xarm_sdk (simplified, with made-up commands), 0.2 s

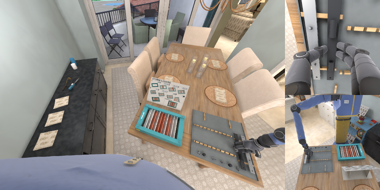R 600 -697 30, 0 0 -100, 2 100 0, 26, tips 0 -26 177, 15 22 178, -15 22 178. Base. Camera 128 17 974, 61 24 -76, 35 -94 -1
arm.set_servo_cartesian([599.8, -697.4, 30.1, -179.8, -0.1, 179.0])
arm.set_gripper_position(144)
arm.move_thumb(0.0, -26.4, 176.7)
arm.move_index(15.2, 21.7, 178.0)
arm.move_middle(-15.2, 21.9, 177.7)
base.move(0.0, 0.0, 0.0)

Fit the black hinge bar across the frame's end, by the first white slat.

arm.set_servo_cartesian([599.6, -695.7, 28.4, -180.2, -0.1, 179.1])
arm.set_gripper_position(60)
arm.move_thumb(0.0, -15.4, 174.0)
arm.move_index(15.2, 15.9, 176.1)
arm.move_middle(-15.2, 16.1, 176.0)
